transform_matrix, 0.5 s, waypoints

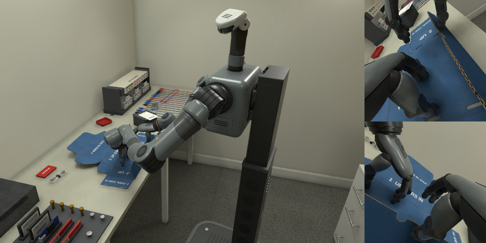R 526 21 81, 34 7 -94, 92 18 34, 63, tips 17 6 124, 27 86 125, 6 86 125, -16 87 121. L 557 127 19, 1 0 -100, -39 92 0, 60, tips 17 -9 124, 27 -84 125, 6 -86 125, -16 -86 121. Base. Camera -249 1109 865, 39 -81 -45, -90 -44 2
right matrix: -0.191 0.922 0.336 0.526 0.982 0.178 0.069 0.021 0.004 0.343 -0.939 0.081; gripper: 0.063; thumb: 0.017 0.006 0.124; index: 0.027 0.086 0.125; middle: 0.006 0.086 0.125; ring: -0.016 0.087 0.121
left matrix: -0.919 -0.394 0.010 0.557 -0.394 0.919 -0.001 0.127 -0.009 -0.005 -1.000 0.019; gripper: 0.060; thumb: 0.017 -0.009 0.124; index: 0.027 -0.084 0.125; middle: 0.006 -0.086 0.125; ring: -0.016 -0.086 0.121
base: 0.000 0.000 0.000

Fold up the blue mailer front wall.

right matrix: -0.190 0.934 0.303 0.562 0.982 0.179 0.063 0.028 0.005 0.309 -0.951 0.054; gripper: 0.048; thumb: 0.018 0.015 0.123; middle: 0.006 0.087 0.125
left matrix: -0.919 -0.395 -0.007 0.554 -0.395 0.918 0.015 0.129 0.001 0.017 -1.000 -0.003; gripper: 0.065; thumb: 0.017 -0.006 0.124; index: 0.027 -0.086 0.125; middle: 0.006 -0.088 0.125
base: 0.000 0.000 -0.002
